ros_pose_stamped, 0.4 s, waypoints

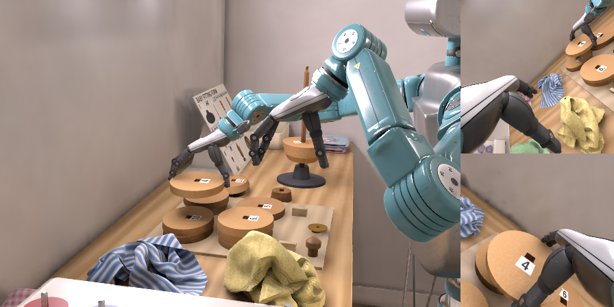R 664 9 899, 4 18 -98, 100 5 5, 96, tips 16 -22 117, 22 118 117, 4 113 121. L 409 320 1052, 0 0 -100, -100 0 0, 96, tips 15 12 123, 21 -106 124, 4 -106 125. Base. Camera 313 1260 1289, 21 -95 -24, -98 -22 2
right_pose: {position: {x: 0.6643, y: 0.0092, z: 0.8988}, orientation: {x: -0.686, y: -0.722, z: -0.080, w: 0.050}}
right_gripper: {position: 0.0960}
right_thumb: {thumb_x: 0.0158, thumb_y: -0.0220, thumb_z: 0.1172}
right_index: {index_x: 0.0218, index_y: 0.1177, index_z: 0.1174}
right_middle: {middle_x: 0.0039, middle_y: 0.1132, middle_z: 0.1207}
left_pose: {position: {x: 0.4094, y: 0.3198, z: 1.0521}, orientation: {x: 0.707, y: -0.707, z: 0.001, w: 0.001}}
left_gripper: {position: 0.0960}
left_thumb: {thumb_x: 0.0152, thumb_y: 0.0120, thumb_z: 0.1231}
left_index: {index_x: 0.0212, index_y: -0.1057, index_z: 0.1242}
left_middle: {middle_x: 0.0041, middle_y: -0.1062, middle_z: 0.1253}
base: {forward: 0.0000, left: 0.0000, turn_left: 0.000}

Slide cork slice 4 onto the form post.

right_pose: {position: {x: 0.6304, y: -0.0722, z: 0.9574}, orientation: {x: -0.663, y: -0.743, z: -0.073, w: 0.052}}
right_thumb: {thumb_x: 0.0138, thumb_y: -0.0121, thumb_z: 0.1212}
right_index: {index_x: 0.0206, index_y: 0.0991, index_z: 0.1239}
right_middle: {middle_x: 0.0039, middle_y: 0.1050, middle_z: 0.1225}
left_pose: {position: {x: 0.4092, y: 0.3195, z: 1.0522}, orientation: {x: 0.707, y: -0.707, z: 0.000, w: 0.000}}
base: {forward: 0.0000, left: -0.0001, turn_left: 0.000}
